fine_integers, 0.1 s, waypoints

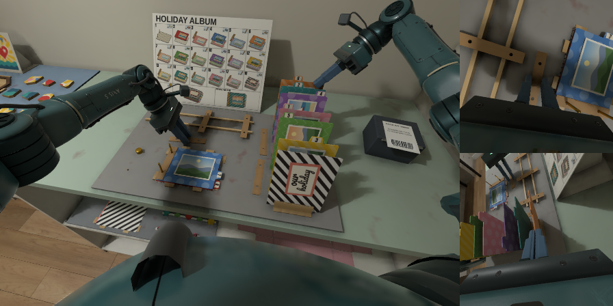R 561 -399 169, 10 66 -74, 88 -40 -24, 1. L 586 3 24, -14 -40 -91, -94 34 0, 20. Base. Head -14 49. Camera 104 -19 471, 64 -16 -75, -25 -97 0
56141,-39879,16863,-21650,-12578,-5980,77,58637,313,2413,15818,-22661,3514,1963,0,0,0,-2483,8487

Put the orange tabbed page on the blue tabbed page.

56339,-39931,17163,-21670,-12435,-5995,35,58733,289,2913,15730,-22739,3475,0,-6,14,-1,-2459,8465
